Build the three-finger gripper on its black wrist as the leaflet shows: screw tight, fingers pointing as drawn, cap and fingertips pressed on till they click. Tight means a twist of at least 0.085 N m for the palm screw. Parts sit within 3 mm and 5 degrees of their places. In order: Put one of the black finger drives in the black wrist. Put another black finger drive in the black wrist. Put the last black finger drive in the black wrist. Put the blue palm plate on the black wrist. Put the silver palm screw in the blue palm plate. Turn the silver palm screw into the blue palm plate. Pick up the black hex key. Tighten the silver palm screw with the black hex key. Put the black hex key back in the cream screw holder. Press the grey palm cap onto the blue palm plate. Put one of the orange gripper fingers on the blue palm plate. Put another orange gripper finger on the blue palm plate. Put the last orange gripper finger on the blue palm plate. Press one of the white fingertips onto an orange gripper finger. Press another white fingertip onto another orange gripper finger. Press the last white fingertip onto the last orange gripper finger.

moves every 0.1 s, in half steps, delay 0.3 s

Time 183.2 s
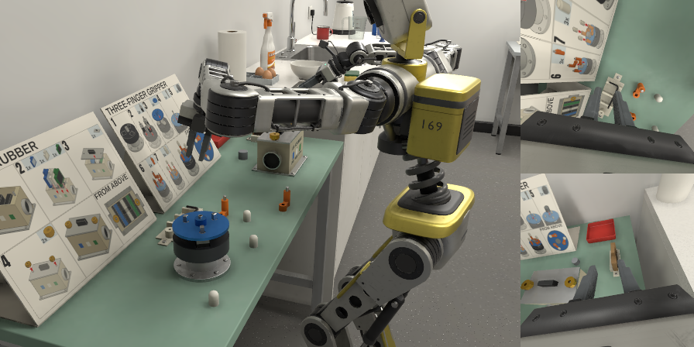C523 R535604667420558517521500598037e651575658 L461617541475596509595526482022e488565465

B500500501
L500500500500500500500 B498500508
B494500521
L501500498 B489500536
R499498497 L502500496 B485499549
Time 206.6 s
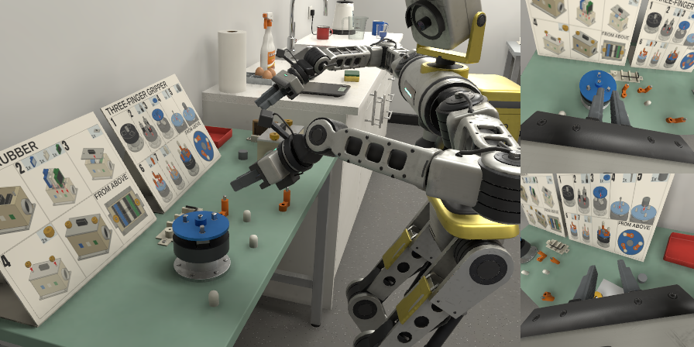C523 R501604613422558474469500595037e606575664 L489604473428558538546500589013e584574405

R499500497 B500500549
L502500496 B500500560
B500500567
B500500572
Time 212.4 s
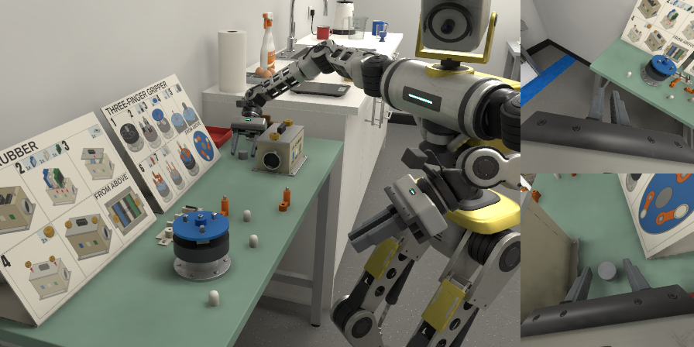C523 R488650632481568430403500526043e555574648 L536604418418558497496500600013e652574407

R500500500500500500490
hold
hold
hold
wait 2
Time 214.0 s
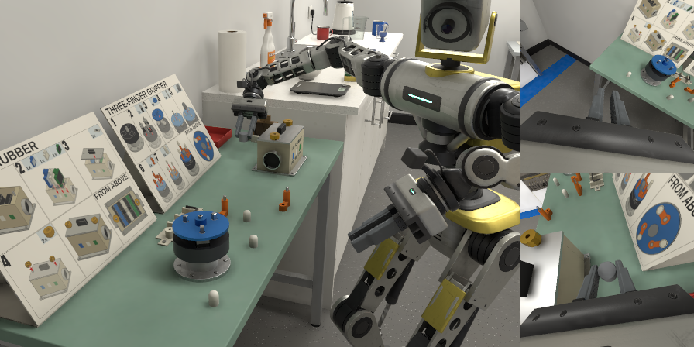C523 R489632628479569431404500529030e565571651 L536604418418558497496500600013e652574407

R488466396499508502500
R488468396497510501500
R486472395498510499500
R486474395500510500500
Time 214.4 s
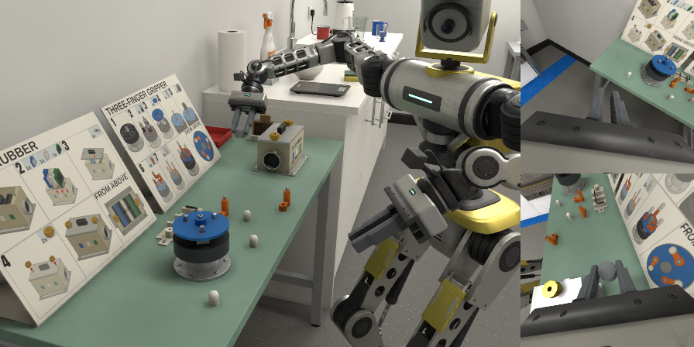C523 R486623607475569432406500535030e570567651 L536604418418558497496500600013e652574407

R486474395500510500500e465508495
R488476396498512499500
R486476395498512499500
R487480393500512500500
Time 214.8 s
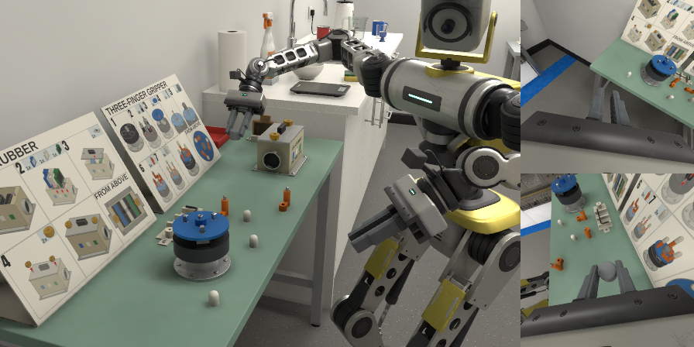C523 R483617584470569434409500541030e565565651 L536604418418558497496500600013e652574407

R487482393500512500500
R486482395500512500500
R486484395500512500500
R487484393497512501500
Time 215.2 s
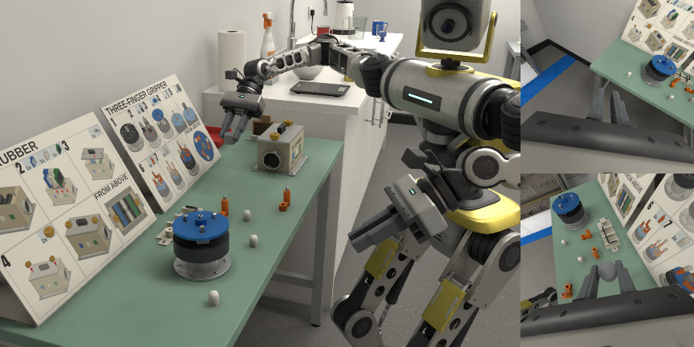C523 R480612562464569437413500549030e554569647 L536604418418558497496500600013e652574407

R486486395497512501500
R484486394500512500500
R485488393500512500500
R487490393500510500500e428520402
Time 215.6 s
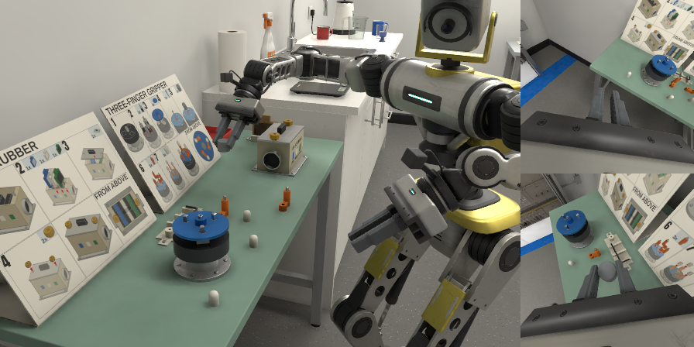C523 R478609539459568439417500555030e536577638 L536604418418558497496500600013e652574407

R487494393500510500500e437512399
R487496393500510500500
R487500393500510500500
R487504393499508502500
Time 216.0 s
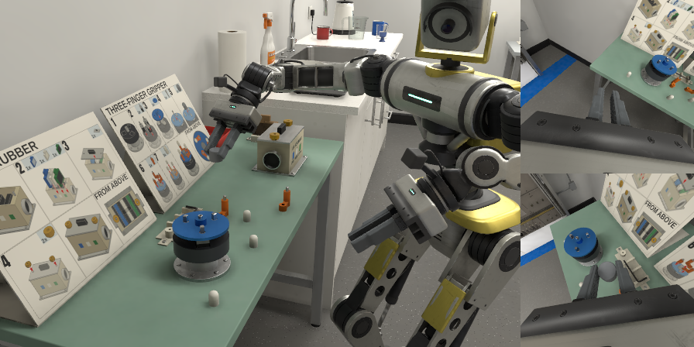C523 R474607516455569443421500562030e518584619 L536604418418558497496500600013e652574407

R488512396499508502500
R489520400500508500500
R492528419500506500500
R494534441
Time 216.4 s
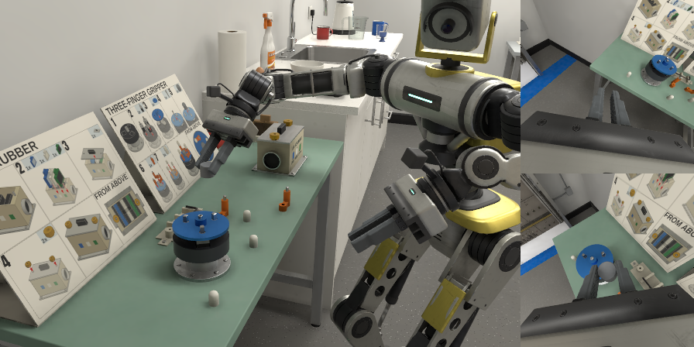C523 R471607493451568446426500567030e508586595 L536604418418558497496500600013e652574407

R494538467500502500500
R496534483
R498520495
R500508500
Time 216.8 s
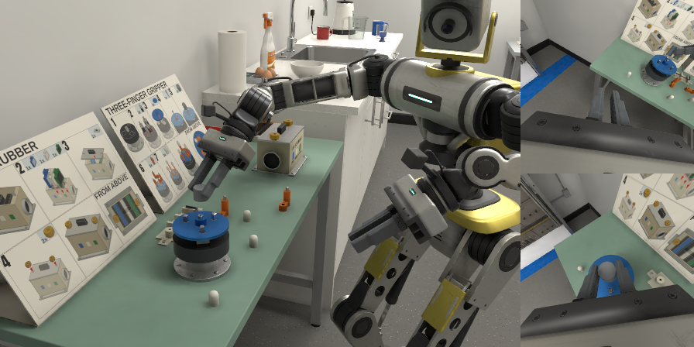C523 R470613477449569448428500570030e507589577 L536604418418558497496500600013e652574407

hold
hold
R500500500
hold
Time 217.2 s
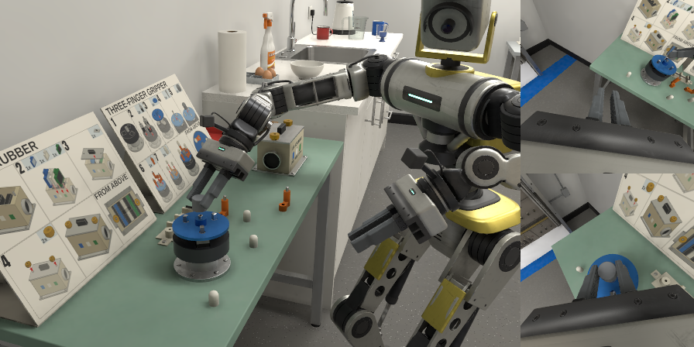C523 R469617476449569448429500570030e507591575 L536604418418558497496500600013e652574407

hold
R500508500499502502500
R502516501
R503518499
R500512500
R500512500
R500514500
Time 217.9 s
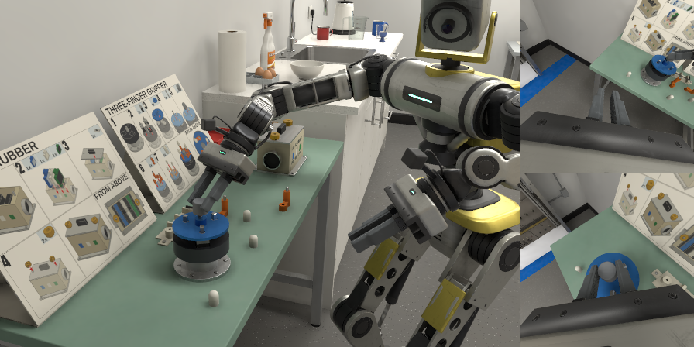C523 R470619476448568448429500571030e508592575 L536604418418558497496500600013e652574407

R500512500
R500512500
R500512500
R500518500
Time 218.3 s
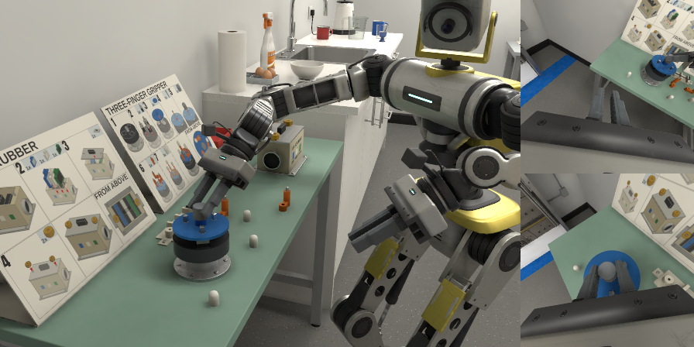C523 R469622476448568449429499571030e508593575 L536604418418558497496500600013e652574407

R500514500
R500510500
R500508500
hold
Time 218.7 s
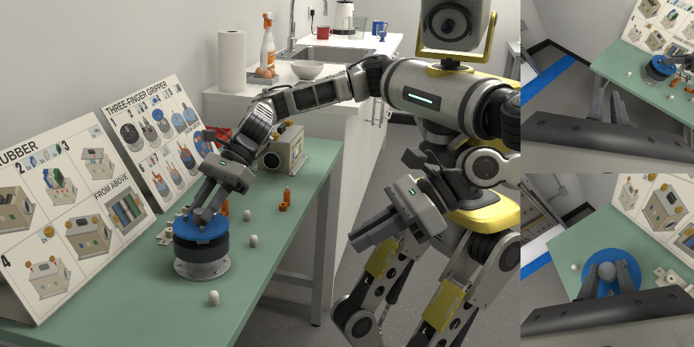C523 R469624476448568449429499571030e508595575 L536604418418558497496500600013e652574407

hold
R500512500501500498500
R500518500502500496500
R500526500
R502530501504500495500e499500497
R502530501
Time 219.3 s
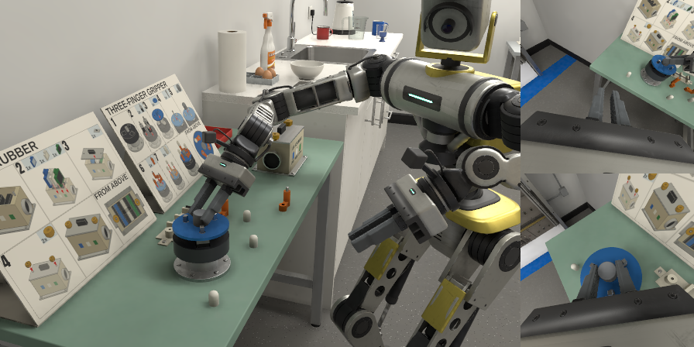C523 R469625476448568448429500571030e509595575 L536604418418558497496500600013e652574407

hold
R500520500503500497500
R500508500503500499500
R500500500
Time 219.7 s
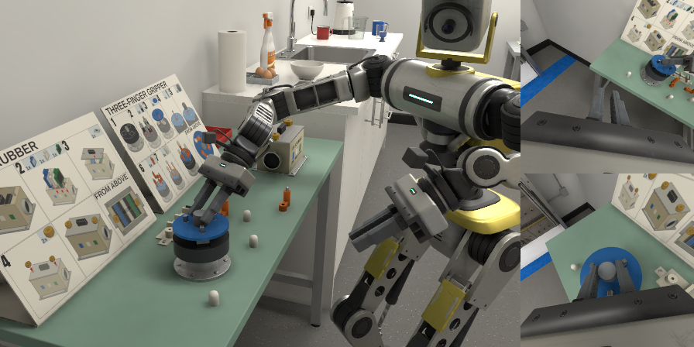C523 R469625476448567448429500571030e508595576 L536604418418557497496500600013e652574407

R500494500
R500494500500500500500
hold
hold
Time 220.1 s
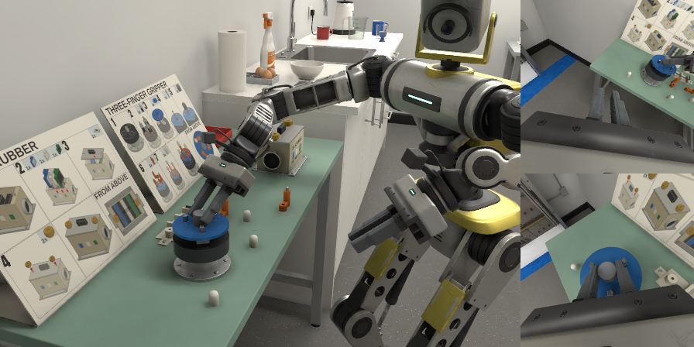C523 R469625476448568448429500571030e508594576 L536605418418558497496500600013e652575407

R500496500
R500498500500500500513
R500500500
R502502501500502500500
hold
R502500501
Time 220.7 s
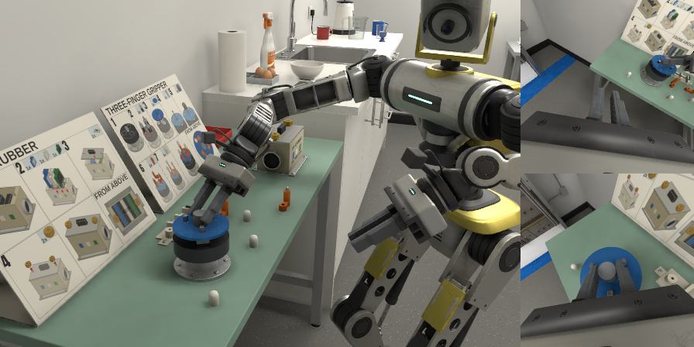C523 R469625476448568448429500571031e508594576 L536604418418558497496500600013e652574407

R506486507
R510470513500498500500
R517452526500496500500
R523446544497492501500
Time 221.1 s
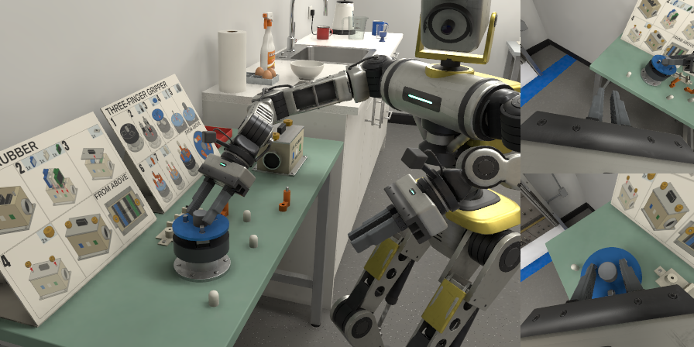C523 R470625476447568449430500571043e508594575 L536604418418558497496500600013e652574407

R523458572497488501500
R521480593497482503500
R517500602495478502500
R516512604495476502500
